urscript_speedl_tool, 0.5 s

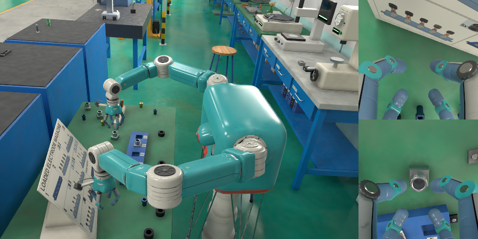R -280 849 1341, 1 100 -1, 85 0 53, 42, tips 0 -27 123, 28 0 123, 0 28 123, -27 0 123. L -214 831 798, -1 100 1, -97 -1 24, 42, tips 0 28 123, 28 0 123, 0 -28 123, -27 0 123. Base. Camera 936, 3 51 86, 100 -7 0

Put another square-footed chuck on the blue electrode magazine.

speedl(in_tool([0.002, -0.002, 0.009, 0.00, 0.00, 0.01]), a=5) # right
rq_move(170) # right
set_thumb([0.000, 0.000, 0.000]) # right
set_index([0.000, 0.000, 0.000]) # right
set_middle([0.000, 0.000, 0.000]) # right
set_ring([0.000, 0.000, 0.000]) # right
speedl(in_tool([0.000, 0.000, 0.000, 0.00, 0.00, 0.00]), a=5) # left
rq_move(169) # left
set_thumb([0.000, 0.000, 0.000]) # left
set_index([0.000, 0.000, 0.000]) # left
set_middle([0.000, 0.000, 0.000]) # left
set_ring([0.000, 0.000, 0.000]) # left
set_base([0.000, 0.000, 0.000])
